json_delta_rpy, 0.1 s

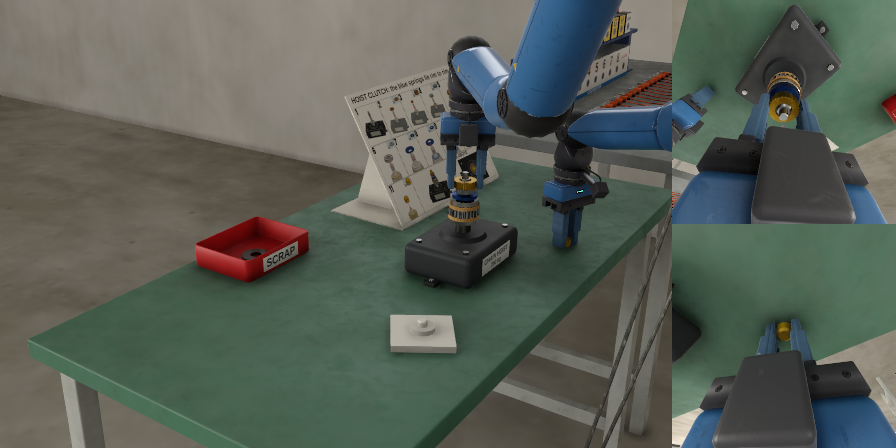R 519 -225 14, 0 0 -100, 0 -100 0, 21. L 562 0 166, 0 0 -100, 59 80 0, 41. Base. Camera -528 917 650, 80 -47 -37, -51 -86 -1

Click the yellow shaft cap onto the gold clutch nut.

{"right": {"position": {"x": 0.1, "y": -0.4, "z": 0.3}, "grip": 0.00}, "left": {"rotation": {"roll": 0.0, "pitch": 0.0, "yaw": -1.0}, "grip": 0.01}}
